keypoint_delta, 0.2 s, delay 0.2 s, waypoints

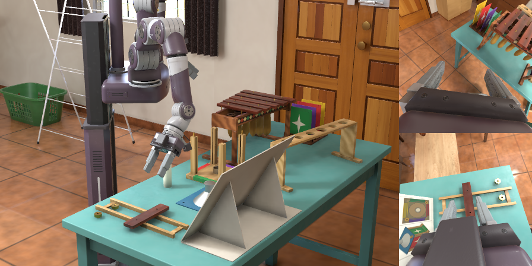R -145 759 1847, -41 74 -53, -81 -2 59, 48. L -22 667 2812, 76 65 -7, -6 -4 -100, 94. Base. Camera 926, 0 32 95, 100 0 0

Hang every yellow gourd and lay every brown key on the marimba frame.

R498576498501498499501499499 L500500501500500499500501499 B500500500
